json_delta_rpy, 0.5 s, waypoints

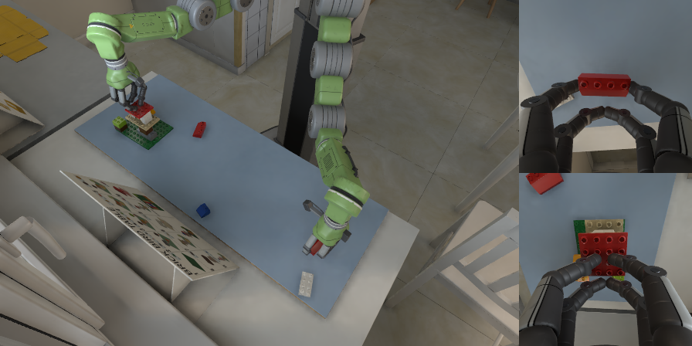R 627 -63 160, -4 1 -100, 92 39 -3, 7, tips 18 -12 146, 18 11 146, -18 7 144, -18 -7 144. L 376 622 67, 1 1 -100, -98 -21 -1, 56, tips 18 34 146, 18 -38 146, -18 -6 140, -18 4 139. Base. Camera 768 812 919, -36 -46 -81, -83 55 6

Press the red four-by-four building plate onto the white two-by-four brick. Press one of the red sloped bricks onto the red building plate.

{"right": {"position": {"x": -1.0, "y": -0.6, "z": 6.9}, "rotation": {"roll": -0.2, "pitch": -0.2, "yaw": 0.0}, "grip": 0.20, "thumb": {"thumb_x": 0.0, "thumb_y": -6.5, "thumb_z": 1.5}, "index": {"index_x": 0.0, "index_y": 11.4, "index_z": 1.5}, "middle": {"middle_x": 0.0, "middle_y": 10.3, "middle_z": 2.9}, "ring": {"ring_x": 0.0, "ring_y": -10.8, "ring_z": 2.9}}, "left": {"position": {"x": 53.4, "y": -149.6, "z": 22.6}, "rotation": {"roll": -0.5, "pitch": 0.1, "yaw": -36.6}, "grip": 0.33, "thumb": {"thumb_x": 0.8, "thumb_y": -37.2, "thumb_z": -13.9}, "index": {"index_x": 1.0, "index_y": 52.0, "index_z": -22.0}, "middle": {"middle_x": 0.0, "middle_y": 19.0, "middle_z": -11.0}, "ring": {"ring_x": 0.0, "ring_y": -17.8, "ring_z": -10.9}}, "base": {"forward": -0.1, "left": -0.1, "turn_left": 0.0}}
